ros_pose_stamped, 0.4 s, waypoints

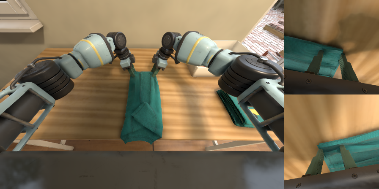R 669 -72 822, 0 32 -95, -100 0 0, 40. L 668 57 823, 1 -31 -95, 100 0 1, 40. Base. Head 0 55. Camera 206 0 1239, 57 0 -82, 0 -100 0
right_pose: {position: {x: 0.6686, y: -0.0724, z: 0.8224}, orientation: {x: -0.698, y: 0.698, z: 0.113, w: 0.114}}
right_gripper: {position: 0.0397}
left_pose: {position: {x: 0.6682, y: 0.0565, z: 0.8231}, orientation: {x: 0.699, y: 0.698, z: -0.109, w: 0.113}}
left_gripper: {position: 0.0402}
base: {forward: 0.0000, left: 0.0000, turn_left: 0.000}
head: {pan: 0.001, tilt: 0.960}

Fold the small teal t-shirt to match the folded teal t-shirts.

right_pose: {position: {x: 0.6690, y: -0.0719, z: 0.8173}, orientation: {x: -0.698, y: 0.698, z: 0.113, w: 0.114}}
left_pose: {position: {x: 0.6681, y: 0.0554, z: 0.8177}, orientation: {x: 0.699, y: 0.698, z: -0.108, w: 0.113}}
left_gripper: {position: 0.0384}
base: {forward: -0.0001, left: 0.0000, turn_left: 0.000}
head: {pan: 0.000, tilt: 0.958}
